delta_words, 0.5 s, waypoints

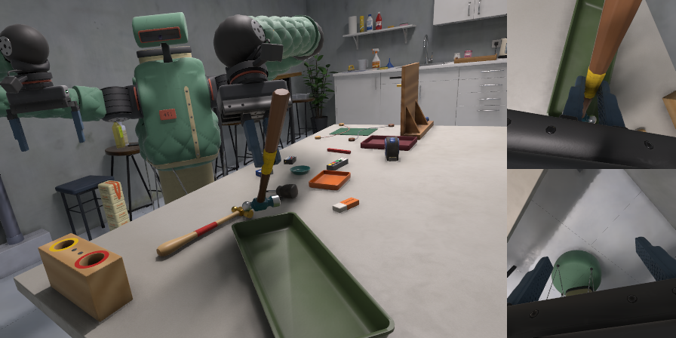R -480 111 743, 0 100 0, -96 0 -29, 110. L 6 136 493, 12 86 -50, -96 -3 -28, 18. Camera 311, -3 29 96, 99 11 0

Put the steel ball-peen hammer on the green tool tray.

R left 1 tipaway 0 L right 7 down 4 near 6 cw 3 close 18
